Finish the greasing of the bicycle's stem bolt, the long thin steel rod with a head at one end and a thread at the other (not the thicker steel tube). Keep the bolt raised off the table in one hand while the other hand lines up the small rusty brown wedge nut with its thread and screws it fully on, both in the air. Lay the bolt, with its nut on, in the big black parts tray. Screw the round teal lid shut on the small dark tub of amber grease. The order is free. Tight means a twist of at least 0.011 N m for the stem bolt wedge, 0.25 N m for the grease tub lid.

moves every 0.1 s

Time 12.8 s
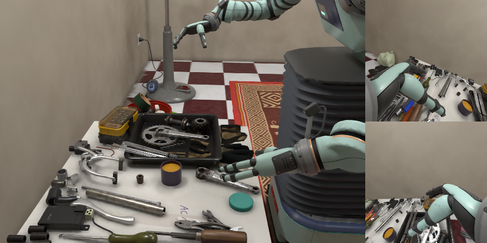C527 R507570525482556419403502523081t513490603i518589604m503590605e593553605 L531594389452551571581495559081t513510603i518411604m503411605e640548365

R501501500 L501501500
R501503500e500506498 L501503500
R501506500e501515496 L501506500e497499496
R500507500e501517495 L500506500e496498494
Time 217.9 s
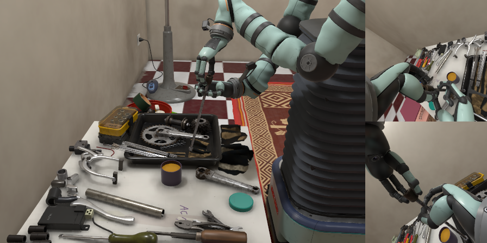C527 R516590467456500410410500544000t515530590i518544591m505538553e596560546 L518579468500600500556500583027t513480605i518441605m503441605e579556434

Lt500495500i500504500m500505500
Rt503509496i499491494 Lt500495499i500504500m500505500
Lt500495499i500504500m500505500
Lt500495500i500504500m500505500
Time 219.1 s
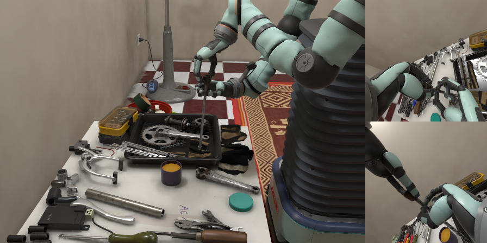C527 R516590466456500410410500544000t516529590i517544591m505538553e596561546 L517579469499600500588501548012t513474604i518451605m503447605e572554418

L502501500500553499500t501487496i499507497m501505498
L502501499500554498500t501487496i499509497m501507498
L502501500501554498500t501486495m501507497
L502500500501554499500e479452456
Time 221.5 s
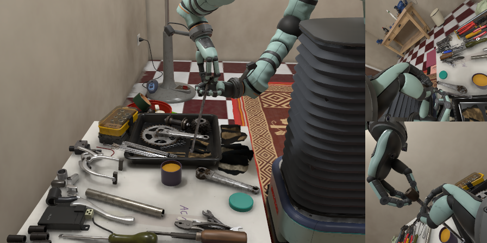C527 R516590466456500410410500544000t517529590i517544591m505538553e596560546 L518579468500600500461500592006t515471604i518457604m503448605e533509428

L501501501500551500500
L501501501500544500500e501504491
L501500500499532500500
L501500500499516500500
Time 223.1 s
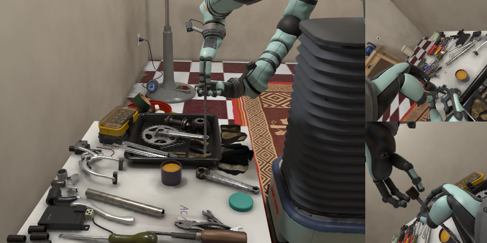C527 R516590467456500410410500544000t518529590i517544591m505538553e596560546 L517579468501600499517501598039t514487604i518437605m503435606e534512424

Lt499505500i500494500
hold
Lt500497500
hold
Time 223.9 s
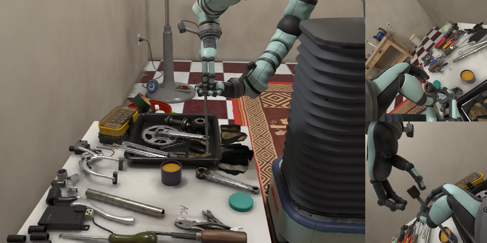C527 R516590467456500410410500544000t518529590i517544591m505538553e596560546 L517579468500600499486501599042t513488604i518434605m503433606e534510427

L502500500500451500500
Rt500510495i500493496 L502500500500448500500
L502500500500447500500
L502500500500447500500
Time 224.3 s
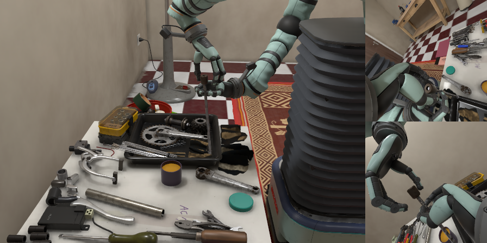C527 R516590467456500410410500544000t517530590i516544591m505538553e596560546 L518579468500600499419501559042t513488604i518434605m503433606e533507428

L501500500501448500500
L501501499501447501500
L502501499500447500500
L501501500500447500500e503501459
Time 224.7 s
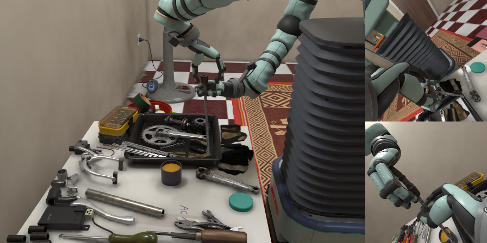C527 R516590466456500410410500544000t517530590i516545592m505538553e596560546 L518579468500600499402500482042t513488604i518434605m503433606e533508415

L501501500501447500500
L501500500501447500500
L501500500501447501500e510495456
L501501500501448501500
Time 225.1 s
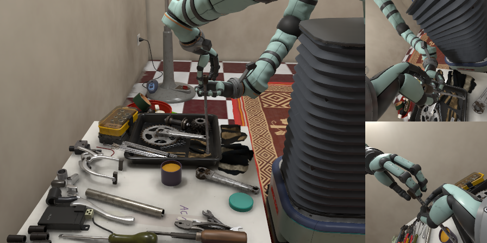C527 R516590466456500410410500544000t517530590i516545592m505538553e596560546 L518579468500600498446499416042t513488604i518434605m503433606e537507396

L501501500501448501500
L501501500501454501500
L501500500501461501500
L502500501501465501500
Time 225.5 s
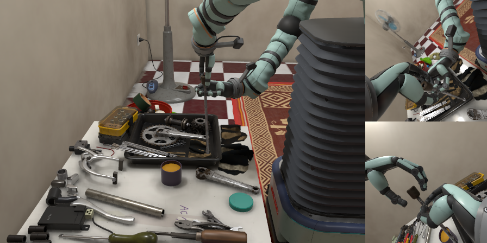C527 R516590466456500410410500544000t517530590i516545592m505538553e596560546 L518579468500600498510498401042t513488604i518434605m503433606e539500387

L504500502501464500500e513520485
L503500502501460500500e523544482
L499500499500455501500
Rt500509495i502492496 L498500500500450502500
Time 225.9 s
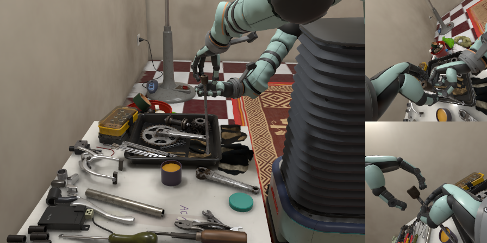C527 R516590466456500410410500544000t517530590i516545592m505538553e596560546 L518579469502600499567498426042t513488604i518434605m503433606e546513382

L499500500499447502500
L500500500499446502500
L500501500499446502500
Rt501508496i500491494 L500501499499446501500e515542543
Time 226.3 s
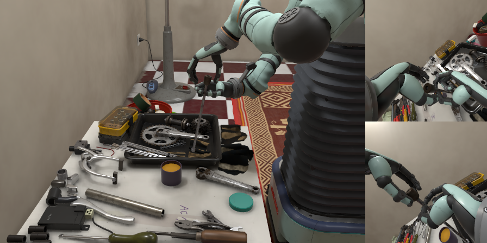C527 R516590466456500410410500544000t515531589i517545593m505538553e596560546 L517579469501600501600499499042t513488604i518434605m503433606e552532392

L501500499499447501500
L501499501498447502500e541553563
L500500501498450501500e561554579
L502502498498456500500
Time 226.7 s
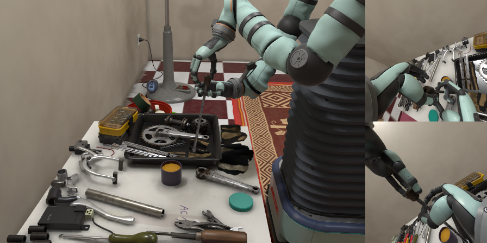C527 R516590466456500410410500544000t515531589i518545592m505538553e596560546 L516578469500600502573498569042t513488604i518434605m503433606e568553419

L505503497497468500500
L504502498497485500500
L502502499
hold
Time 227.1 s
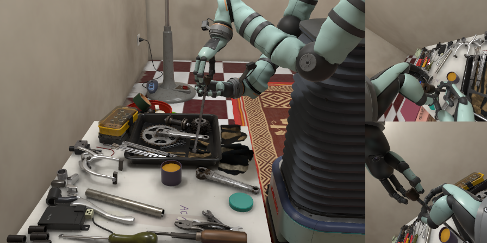C527 R516590466456500410410500544000t515531589i518545592m505538553e596560546 L517579468501600500556500583042t513488604i518434605m503433606e578556434

L501501500500500501500
hold
hold
L501501500t500495500i500505500m501506499
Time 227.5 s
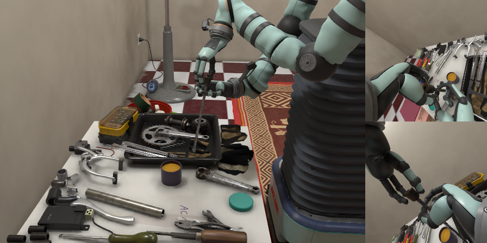C527 R516590467456500410410500544000t515531589i518545592m505538553e596560546 L517579468500600500556500583042t513488604i518434605m503433606e578556433

Rt502507497i500490493 L502501501
L503501501i500505500
Lt500496500i500504500m500504500
L501501500i500504500m500504500
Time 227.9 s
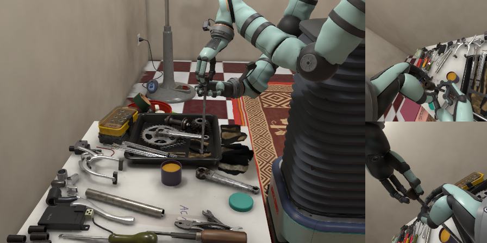C527 R516590467456500410410500544000t516530589i516545592m505538553e596560546 L518579468500600500556500583030t513483604i518440605m504440605e579556434

Lt499497500i500504500m500504500
Lt499497500i500504500m500504500
Lt500496500i500504500m500504500
Lt500496500i500504500m500504500
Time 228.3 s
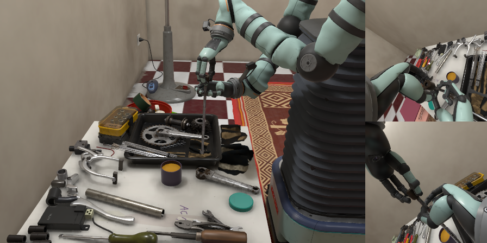C527 R516590467456500410410500544000t516530590i516545592m505538553e596560546 L518579468500600500556500583022t513479604i518445605m504445605e578556434

L501501500500503500500t500496500i500504500m500504500
L501501501500516500500t500496500i500504500m500504500e494501481
L500500501500531500500t500501500i500499500m500504500
L500500501500542500500m500504500e467486439
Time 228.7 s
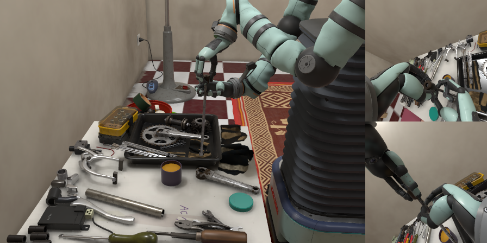C527 R516590467456500410410500544000t516530590i516545592m505538553e596560546 L518579469499600499580501560017t513478604i518446605m504450605e575556424

L501501500500550499500m500504500
L501501500501553499500m500502500
L502501500501554498500t500493499i500504499
L502500500501554498500t501487497i499508498m500502499
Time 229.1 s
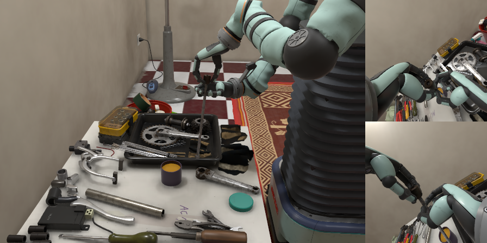C527 R516590467456500410410500544000t516530590i516544592m505538553e596560546 L518580469500600498599500485015t513476604i518446605m504452605e559540396

L502499500501554499500t501483495i499511497m500503498e479453458
L502499500501554499500m500504498
L502500500501554498500i500512496m500504498
L502500500501552498500t503487496
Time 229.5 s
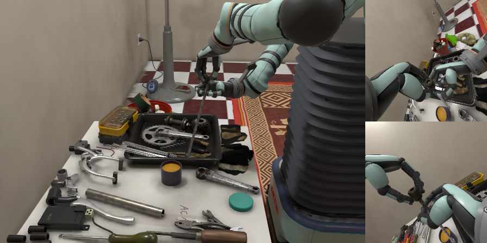C527 R516590466456500410410500544000t515529590i517544591m505538553e596560546 L519580469500600498556498417011t512473603i518446605m504453604e551521382

L501499499501549498500
Rt502509496i501492496 L500499499501547499500i499512496
L499499500501546499500
L500499501501548499500
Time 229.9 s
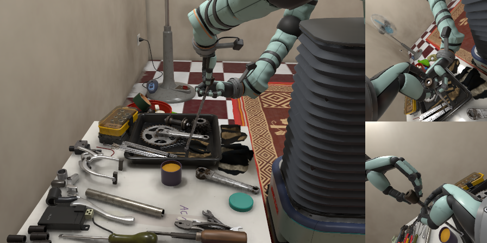C527 R516590466456500410410500544000t515529590i516543591m505537553e596560546 L519580469499600498488498401011t512473604i518447605m504454604e542508385

L501498501502551499500
L502499501501553498500
L502499501500554498500
L502499501500554499500
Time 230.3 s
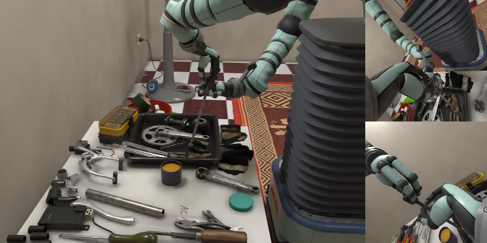C527 R516590466456500410410500544000t515528591i516543591m505537553e596560546 L519579468500600499420500440010t513474604i518447605m504455604e538512398

L502500501500554499500
Rt503511495i501494496 L501500501500554500500t502486496i499513496m500501500
L501499500500554500500e494493544
L501499500499554500500
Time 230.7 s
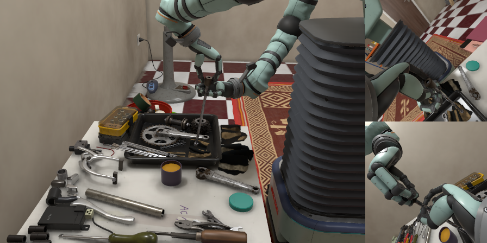C527 R516590466456500410410500544000t516528591i518543591m505538553e596560546 L519579468500600501401500517010t512473604i518447606m504455604e534511417

L500500500499554500500
L500501500499554500500
L500500500499554500500e500495518
L500500500499554500500
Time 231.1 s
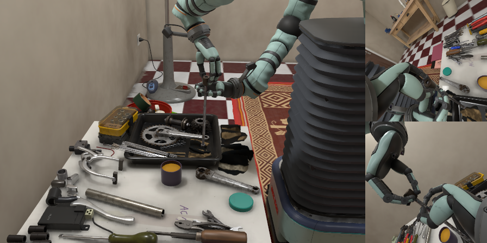C527 R516590466456500410410500544000t516529591i519544591m505538553e596560546 L518579468500600500445500583010t512473604i518447606m503455604e533509428

Ri499492496 L500501500500553500500
L500501500500549500500
L500500501500543501500
Ri501493496 L500500501500530501500
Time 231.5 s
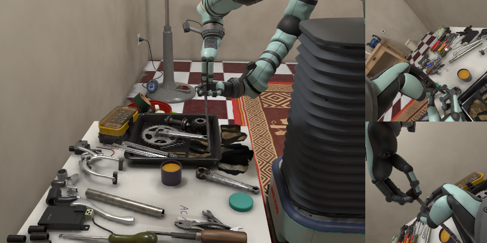C527 R516590467456500410410500544000t517529591i516544591m505537553e596560546 L518579468500600500512500599010t512473604i518447606m504455604e534512425

L501501500500513500500i499514495m500500501
hold
hold
hold
L501500500t501493498i499507498
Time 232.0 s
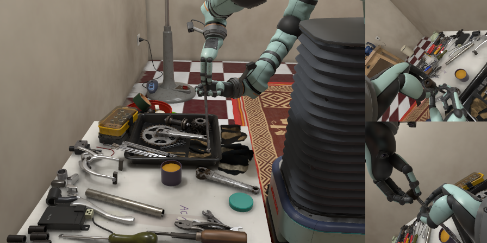C527 R516590467456500410410500544000t517529590i516544592m505538553e596560546 L518579468500600500518500598010t512473604i518447606m503455605e535513424

Lt500499500i500500501
Lt500501500i500499500m500499500
Lt500502500i500499500m500498500
Lt500502500i500498499m500497500
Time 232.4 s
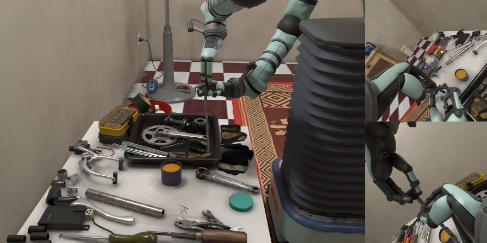C527 R516590466456500410410500544000t517530590i516544592m505538553e596560546 L518579468500600500518500598013t512475604i518445606m503454605e535513424

Lt500502500i500497500m500496500
Lt501508500i500492499m500488500
Lt501513500i500488499m500485500
Li500492499m500486500
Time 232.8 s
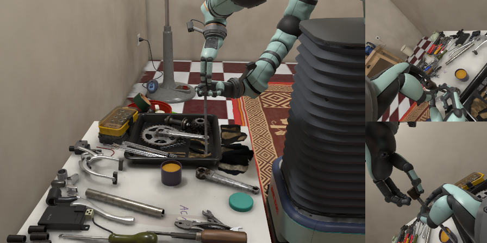C527 R516590466456500410410500544000t517530590i516544592m505538553e596560546 L518579468500600500518500598029t512482604i518438605m503443605e535513424

Lt500506500m500490500
hold
hold
hold
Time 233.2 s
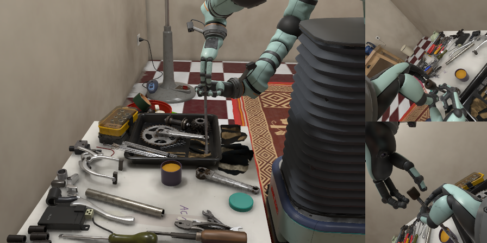C527 R516590466456500410410500544000t517530590i516544592m505538553e596560546 L518579468500600500518500598042t512488604i518434605m503434605e535513424

hold
hold
hold
L501500500500492500500
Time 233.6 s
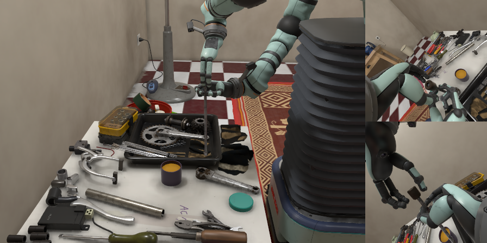C527 R516590466456500410410500544000t517530590i516544592m505538553e596560546 L518579468500600500518500598042t512488604i518434605m503434605e535513424

L501500500500477500500
L501501499500463500500
L502501499500453500500
Rt500509495i502492495 L502500500500448501500
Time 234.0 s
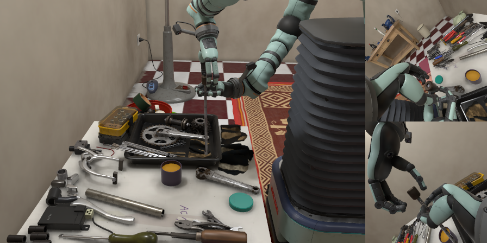C527 R516590467456500410410500544000t517530590i516544592m505538553e596560546 L518579468500600500466500594042t512488604i518434605m503433605e533509428

L502500500499447500500
L501500500500447500500
L501500500500447500500
L502500500501447500500
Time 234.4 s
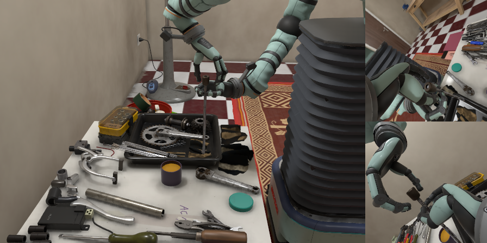C527 R516590467456500410410500544000t516530590i516544592m505538553e596560546 L519579468500600499408500540042t512488604i518434605m503433605e533508425

L502500500501447500500
L501500500500447500500
L501501500501448500500
L501501500501448501500e508501454
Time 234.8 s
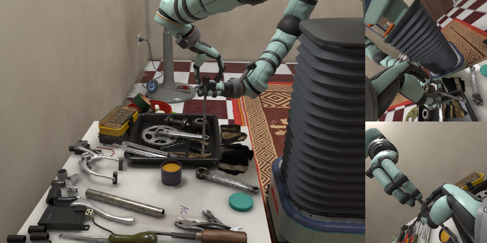C527 R516590467456500410410500544000t516530590i516544592m505538553e596560546 L519579469500600499408500461042t512488604i518434605m503433605e535510408

L501501500501447501500
L501501500501447500500
L501500500501447500500e511491463
L501501500501450501500
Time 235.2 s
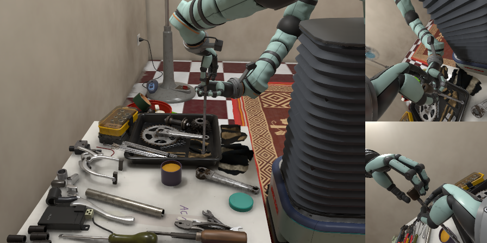C527 R516590466456500410410500544000t516530590i516544592m505538553e596561546 L519579469501600498466498406042t512488604i518434605m503433605e539508390

L501501500501455502500
L502500501501459501500e506494486
L504499502501459500500e518525483
L502500501500456501500e525544486
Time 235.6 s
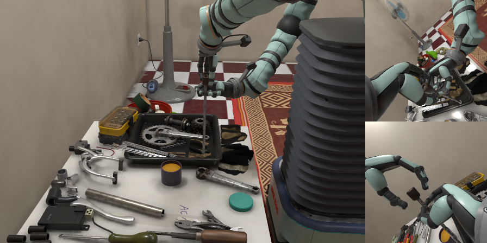C527 R516590466456500410410500544000t516530590i516544592m505538553e596560546 L519579469502600499531498405042t512488604i518434605m503433605e544508383

L499501500500452502500
L499500500500448503500
L499499501500447503500
L499499500500446502500
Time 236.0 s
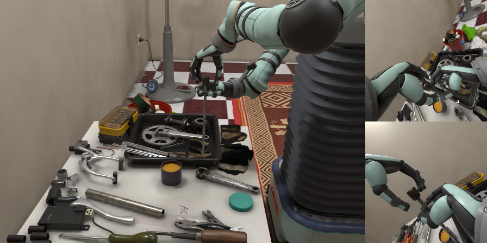C527 R516590466456500410410500544000t516530590i516544592m505538553e596560546 L518579469502600500588498453042t512488604i518434605m503433605e553527385

L500500500499446502500
L500499500498447502500e521544549
L500499500498447502500
L500499500498447502500e539542568
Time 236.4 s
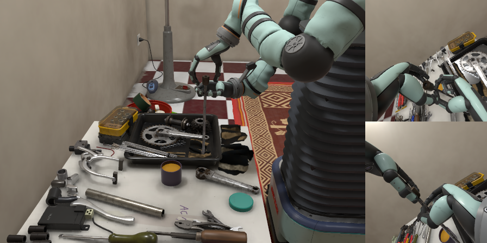C527 R516590466456500410410500544000t516530590i516544592m505538553e596560546 L518579469502600502595498532042t512488604i518434605m503433605e562547405

L501500499498451502500
L502500499497458501500
L503501499497471501500
L503501499498488501500
